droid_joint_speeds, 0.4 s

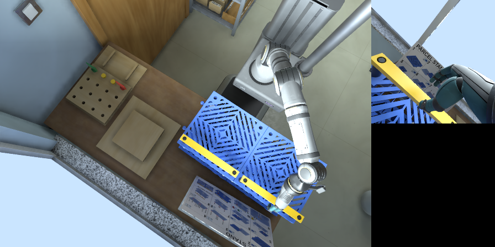R joints -18 42 31 54 -49 61 53, 590 294 325, 3 1 -100, 100 -3 3, 45, tips 12 10 105, 18 67 105, 4 68 105. Torso joints 573. Base. Camera 707 -32 1264, -18 -13 -98, -56 83 -1

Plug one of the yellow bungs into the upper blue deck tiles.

[0.02, -0.02, 0.00, 0.02, 0.01, -0.01, 0.00, 0.44, 0.000, 0.000, 0.000, 0.000, 0.000, 0.000, 0.000, 0.000, 0.000, 0.000, -0.008, -0.054, 0.000]
